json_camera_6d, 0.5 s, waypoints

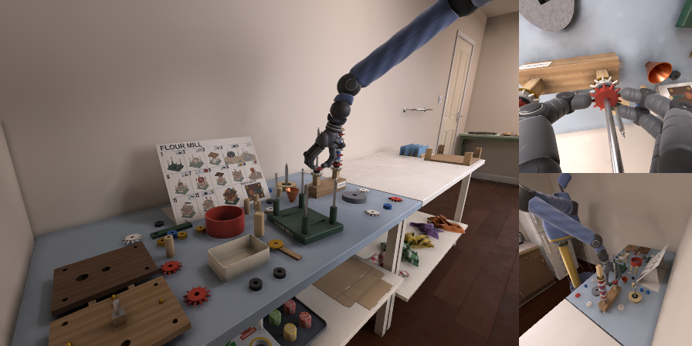R 258 -23 1052, -24 87 44, -86 2 -51, 41, tips 0 -33 159, 15 32 160, -15 30 159. Base. Camera 376, -1 -97 -25
{"arm": {"position": [0.258, -0.023, 1.052], "rotation": [0.447, 0.501, -0.741, -0.862, 0.021, -0.506], "gripper": 0.041, "thumb": [0.000, -0.033, 0.159], "index": [0.015, 0.032, 0.160], "middle": [-0.015, 0.030, 0.159]}, "base": [0.000, 0.000, 0.000]}

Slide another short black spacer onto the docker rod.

{"arm": {"position": [0.259, -0.024, 1.052], "rotation": [0.447, 0.500, -0.742, -0.862, 0.020, -0.506], "gripper": 0.055, "thumb": [0.000, -0.040, 0.164], "index": [0.015, 0.038, 0.165], "middle": [-0.015, 0.037, 0.165]}, "base": [0.000, 0.000, 0.000]}
